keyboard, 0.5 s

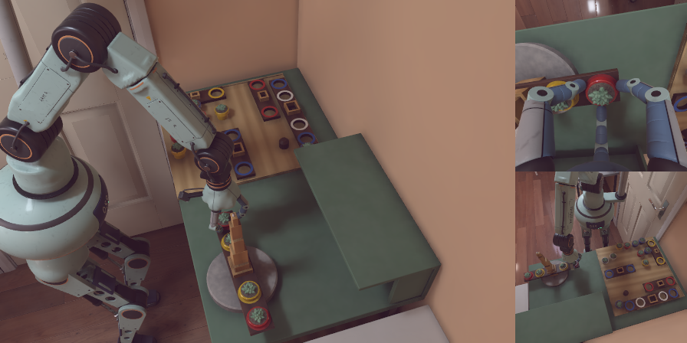R -126 1041 731, 0 100 0, 36 0 93, 49, tips 0 -34 146, 28 17 146, -25 16 145. Base. Camera 1130, -3 76 65, 100 4 0

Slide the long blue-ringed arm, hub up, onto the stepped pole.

> d13 r43 w24 q3 x6 thumb 0 5 0 index -4 -3 0 middle 3 -2 0
